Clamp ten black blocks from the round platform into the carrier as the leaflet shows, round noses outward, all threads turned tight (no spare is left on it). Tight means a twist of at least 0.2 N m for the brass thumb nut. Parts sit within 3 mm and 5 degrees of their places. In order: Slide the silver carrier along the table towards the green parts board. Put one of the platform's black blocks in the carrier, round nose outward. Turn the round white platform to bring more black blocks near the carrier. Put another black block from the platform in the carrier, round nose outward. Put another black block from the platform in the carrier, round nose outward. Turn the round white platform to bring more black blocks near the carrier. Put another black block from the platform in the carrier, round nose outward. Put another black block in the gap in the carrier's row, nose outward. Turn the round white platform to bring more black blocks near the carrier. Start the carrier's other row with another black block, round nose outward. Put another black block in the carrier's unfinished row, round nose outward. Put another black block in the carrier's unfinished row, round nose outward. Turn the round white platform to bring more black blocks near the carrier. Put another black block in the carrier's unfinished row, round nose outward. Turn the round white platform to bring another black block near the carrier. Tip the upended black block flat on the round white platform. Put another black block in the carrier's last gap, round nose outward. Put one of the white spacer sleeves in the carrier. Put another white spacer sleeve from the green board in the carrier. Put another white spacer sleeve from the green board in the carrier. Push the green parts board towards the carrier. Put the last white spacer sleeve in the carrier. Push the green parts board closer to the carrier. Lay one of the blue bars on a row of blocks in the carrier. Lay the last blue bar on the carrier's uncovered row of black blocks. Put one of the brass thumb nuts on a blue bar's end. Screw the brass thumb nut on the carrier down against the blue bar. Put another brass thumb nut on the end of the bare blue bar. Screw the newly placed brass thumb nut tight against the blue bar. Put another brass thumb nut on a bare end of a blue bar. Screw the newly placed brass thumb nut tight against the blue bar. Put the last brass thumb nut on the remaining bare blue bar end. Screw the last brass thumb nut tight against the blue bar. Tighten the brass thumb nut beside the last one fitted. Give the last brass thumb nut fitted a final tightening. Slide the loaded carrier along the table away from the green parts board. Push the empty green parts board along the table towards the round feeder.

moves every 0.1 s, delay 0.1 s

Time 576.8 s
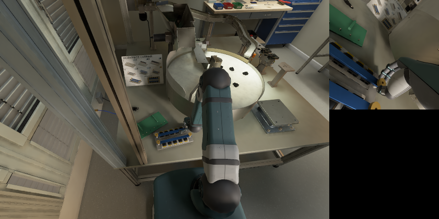C551 R541715378508600500494500600016t513531623i525561624m507562624e542574340

R503499501500514509500
R503499501501514509500t510535484
R502499501502514509500
R502499501502514510500
R503499500502513509500
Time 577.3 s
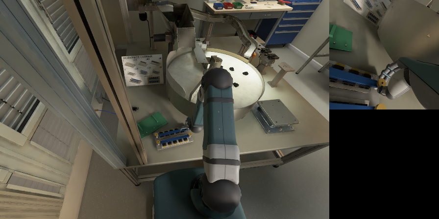C551 R542714378492600502518500598015t510531623i524561624m508562624e544575340

R502499500502508506500t514535484
hold
R501499501500501501500
Rt516535484
hold
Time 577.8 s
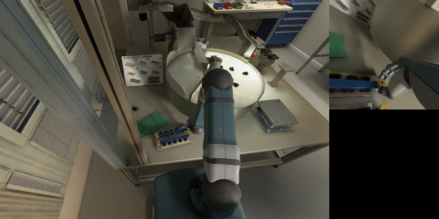C551 R542714378484599505530500595015t508531623i524560624m508562624e545575341

Rt513527490i498489497m498487495
Rt505510498i499496499m499495499
R501500501t500499500i500501500m500501500
Rt500497500i500503500m501503500
Rt500496500i500505500m501505500
Rt504494500i500509500m500507500
Rt507494501i500506501m499504501
Rt507497501
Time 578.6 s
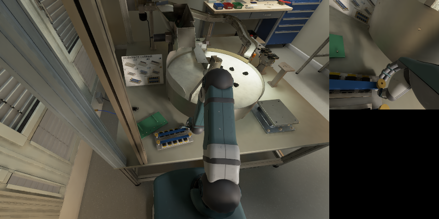C551 R542714378484599505530500595026t508526623i524566624m508567625e545575341

Rt504500501
Rm499500500
hold
hold
R499499500499493495500
R499499500498486490500
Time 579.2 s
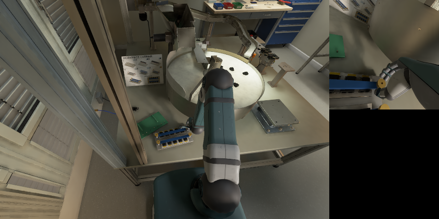C551 R542714378484599505530500595031t515524625i524569625m506569625e545575341

R498500500498484489500
R498500500498484489500
R498500500499483488500
R498499500500483488500
R497500499501483488500
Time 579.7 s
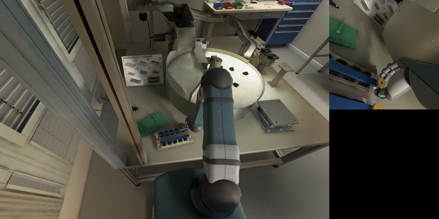C551 R542714378503600500502500600031t515524625i524569625m506570625e543574340

R497500499501485489500
R498500499501490493500
hold
R500500500
hold
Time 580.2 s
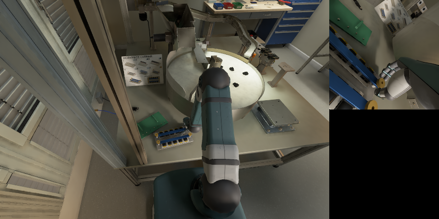C551 R542714378517598504481500598031t515524625i524569625m506570625e541574340

Rt501507500i500494500m500494500
R500500501t501504500i500497500m500498500
R500501501t502516496i499492498m500493498
Rt500502500i500494500m500495500
Rt500499500i500496500
Rt500502499i500499500m500501500
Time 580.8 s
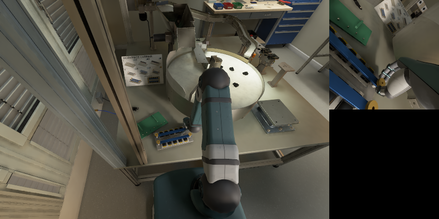C551 R542715378517598503481500598019t515529624i524564625m506564624e541574340

Rt502519494i499494497m500495497
R500500500t504533487i498488495m499489494
R500500501500501501500t505537484i497484494m499485493
R501499502499506504500
R502499502499511507500i497483493m500485493
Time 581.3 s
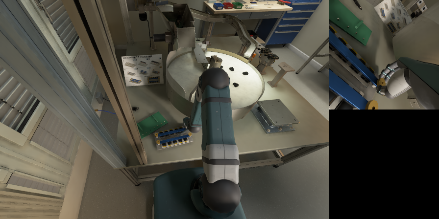C551 R541715378517599503482500598016t515531624i524563625m505562624e541574341

R502499502499513509500t506535483
R502499502500514509500
R502499502500514509500
R502499502501514509500
R502499502501514510500
